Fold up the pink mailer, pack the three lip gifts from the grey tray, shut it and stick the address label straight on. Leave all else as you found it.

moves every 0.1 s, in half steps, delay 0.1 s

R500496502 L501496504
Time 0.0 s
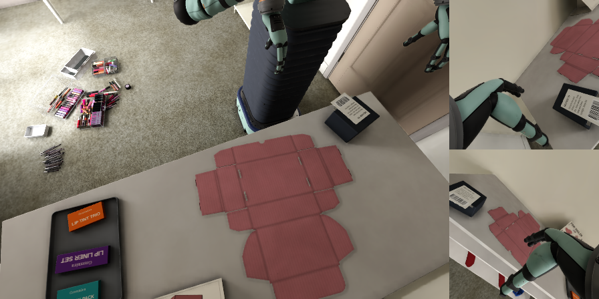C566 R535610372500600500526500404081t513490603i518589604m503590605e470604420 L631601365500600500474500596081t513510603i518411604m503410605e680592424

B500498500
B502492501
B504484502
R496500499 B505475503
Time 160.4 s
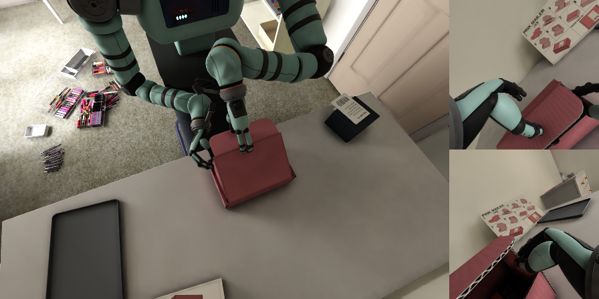C566 R490645302565522427425500433000t513531604i517543604m503543605e415648382 L509625312507598481463521591062t513498604i518424605m503423605e564608367

hold
Rt501508497i500498499m500497499 L500498502
Rt500501500i499500500m500499500 L500498502500500498500
Rt500499500i500501500m500501500
Rt500499500i500502500m500502500
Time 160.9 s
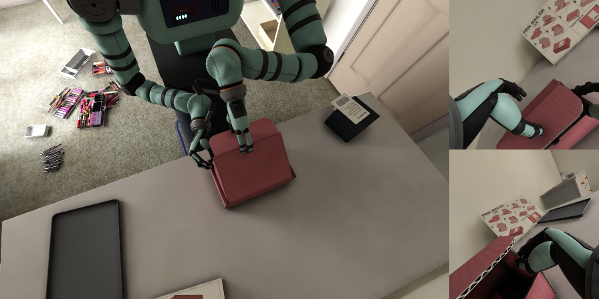C566 R490645302565522427425500433001t513530605i517543604m503543606e415648383 L509625312508598481464521591062t513498604i518424605m503423605e564608367

Rt500499500i500503500m500503500
Rt500498500i500503500m500503500
Rt500492500i500509501m500511500
Rt500487500i501515501m500514500
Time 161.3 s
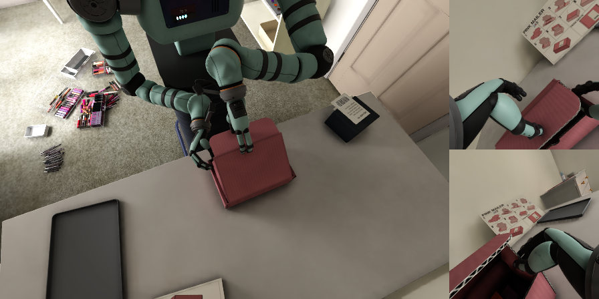C566 R490646302565522427425500433009t513527605i517548605m503548606e415648382 L509625312508598481464521591062t513498604i518424605m503423605e564608367

Rt500483500i501519501m500517500
Rt500482500i501520500m501517500
Rt500481500i500519500m501518500
Rt500481500i500518500m500520500
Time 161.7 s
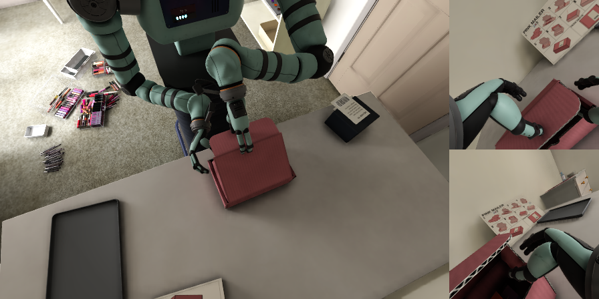C566 R490646302565522427425500433051t513506605i518571606m503569606e415648382 L509625312508598481464521591062t513498604i518424605m503423605e564608367

Ri500513500m500516499
Ri500508499m500510499
Ri500503500
hold
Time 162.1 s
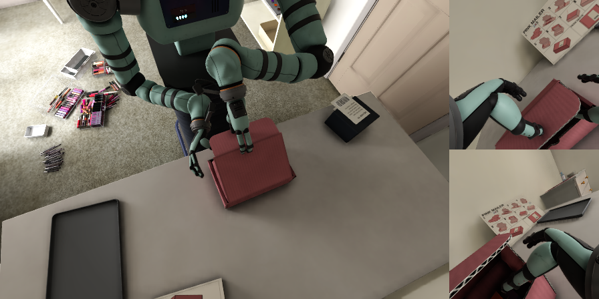C566 R490646302565522427425500433079t513494604i518585605m503585605e415648382 L509625312508598481464521591062t513498604i518424605m503423605e564608367

R500496502
R501496504500498500500
R500494508500494500500
R496494511500492500500
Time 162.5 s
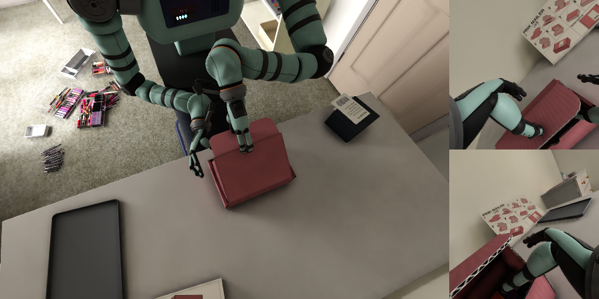C566 R491645303566522429427500432079t513493604i518585606m503585605e414648382 L509625312508598481464521591062t513498604i518424605m503423605e564608367

R489492515502486501500 Lt499500500
R481490517505480503500 Lt499500501
R470488513505476505500e438490500
R460484503508472508500e432486500
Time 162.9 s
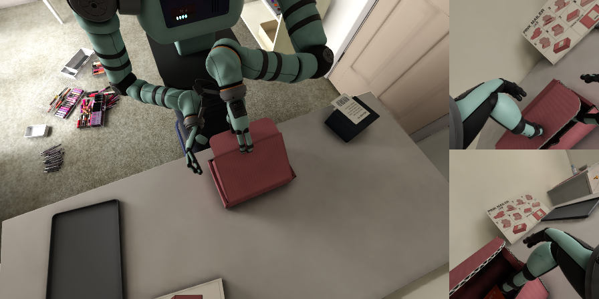C566 R487644306575526439437501422079t513493604i518585606m503585605e404646382 L509625312508598481464521591062t513498605i518424605m503423605e564608367

R456478486513470511500e432482483
R456472469516472515500e435474452
R464472451517474519500e441466417 Lt500500499
R474476434519478520500e456458391
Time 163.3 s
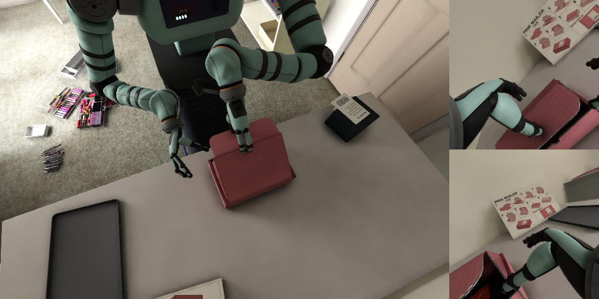C566 R478640300582541460455504411079t513493604i518585606m503585605e390641372 L509625313508598481464521591061t512498605i518424605m503423605e564608367

R487480421520480522500e473452379
R500484414518482524500e491446377
R512486413516480525500e505440384 Lt501500500
R522486421513476522500e512436396
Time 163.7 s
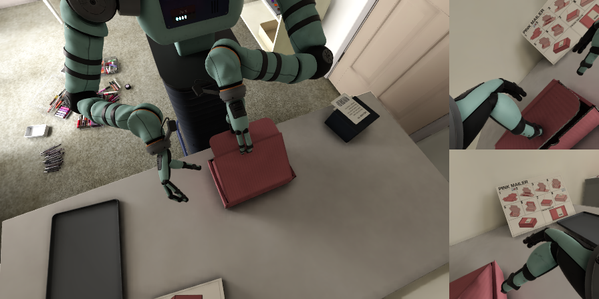C566 R478637281578559479468509406079t513493604i518585606m503585605e387629346 L509625312508598481464521591062t512498604i518424605m503423605e564609367

R530488429510472518500e519436407
R538492435508470517500e527440415
R543494438505468513500
R544498442503466512500
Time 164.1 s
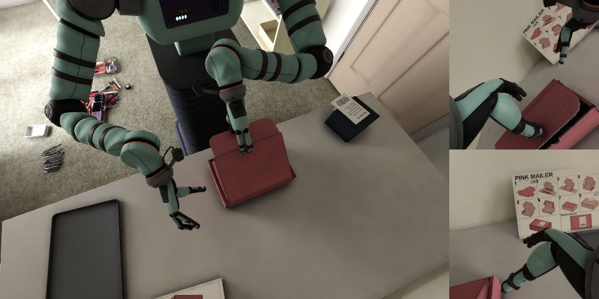C566 R485636267572569500488512401079t513493604i518585606m503585605e393616328 L509625312508598481464521591061t513497604i518424605m503423605e564609367

R542510451502466508500
R536526461498468500500
R530544472496468493500
R524558482493468487500
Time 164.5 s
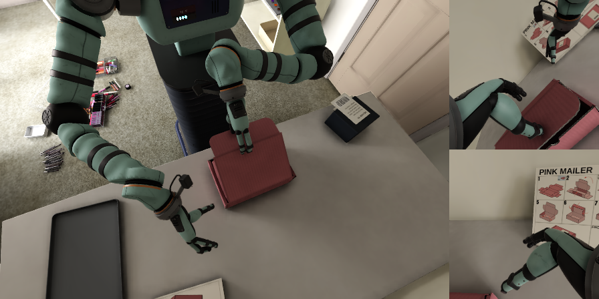C566 R493641257569570517514511402079t513493604i518585606m503585605e402611320 L509625312508598481464521591061t513497604i518424605m503423605e564609367

R524566488492470483500 Lt500501500
R527566492492472483500
R539556501492476483500
R555544514496482482500
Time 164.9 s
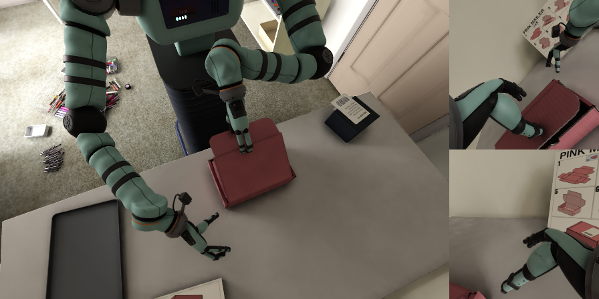C566 R499655255573562529535503406079t513493604i518585606m503585605e414616321 L509625312508598481464521591062t513498604i518424605m503423605e564609367

R568530527500488484500
R581518536503492485500
R579510537504496489500
R567504531504500491500
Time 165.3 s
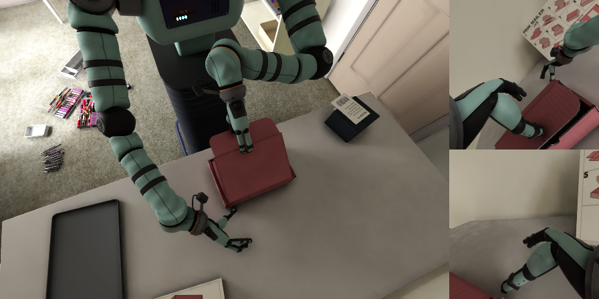C566 R516660262577553535542500409079t513493604i518585606m503585605e429620325 L509625312508598481464521591062t513498604i518424605m503423605e564609367

R544500520503500493500
R519498510 Lt499500500
hold
R499496504
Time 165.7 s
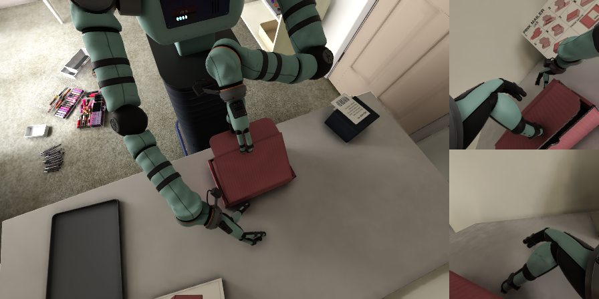C566 R522660264579550536542500409079t513493604i518585606m503585605e434621326 L509625312508598481464521591062t513498604i518424605m503423605e564609367

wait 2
R499496502
hold
R498496509 L502504501496500499500
R497496515500498500500 L504512501494500499500t500499500
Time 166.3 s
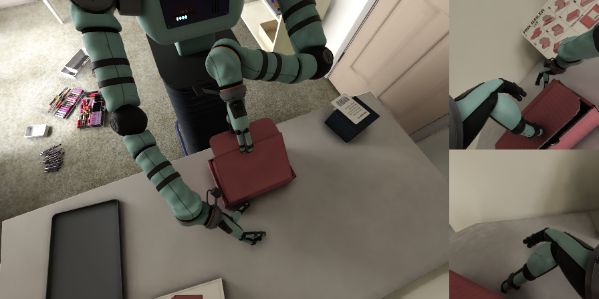C566 R522660264579550536542500409079t513493604i518585606m503585605e433621326 L509625312508598480464521591062t513498604i518424605m503423605e564609367

R498496517 L506518499491498498500
R497494515500498500500 L509522496489498496500
R498496511 L510524491489498496500
L509522488491498496500t499498501
